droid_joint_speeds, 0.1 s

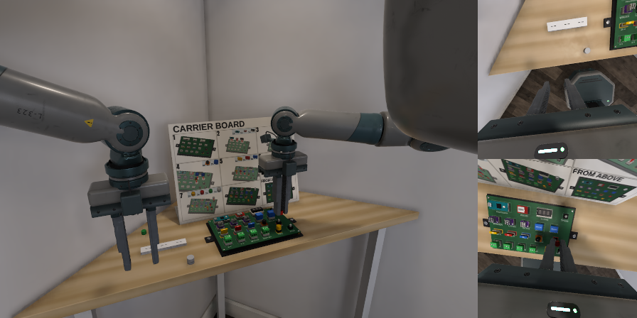R joints 46 19 -67 89 49 -94 60, 567 -65 60, -1 0 -100, 1 -100 0, 13. L joints 72 58 -110 120 -119 65 -109, 439 317 97, 0 0 -100, 1 -100 0, 40. Torso joints 866. Base. Camera -30 287 449, 89 -33 -32, -35 -94 0

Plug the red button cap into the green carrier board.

[0.00, 0.00, 0.00, 0.00, 0.00, 0.00, 0.00, 1.00, 0.00, 0.00, 0.00, 0.00, 0.00, 0.00, 0.00, 0.69, 0.000, 0.000, 0.000, 0.00]
